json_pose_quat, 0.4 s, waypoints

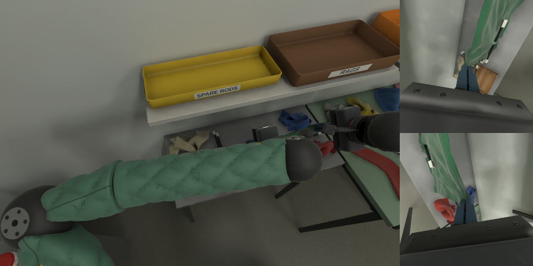R 658 -212 246, 60 2 -80, 80 2 60, 2. L 649 12 246, 60 2 -80, -80 -2 -60, 2. Base. Camera 417 211 748, 52 -9 -85, -21 -98 -3
{"right": {"position": [0.658, -0.212, 0.246], "rotation": [0.220, 0.661, 0.680, 0.229], "gripper": 0.002}, "left": {"position": [0.649, 0.012, 0.246], "rotation": [0.229, -0.678, 0.662, -0.221], "gripper": 0.002}, "base": [0.000, 0.000, 0.000]}

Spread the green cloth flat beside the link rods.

{"right": {"position": [0.653, -0.212, 0.263], "rotation": [0.222, 0.660, 0.679, 0.230], "gripper": 0.000}, "left": {"position": [0.645, 0.012, 0.264], "rotation": [0.231, -0.678, 0.662, -0.222], "gripper": 0.000}}
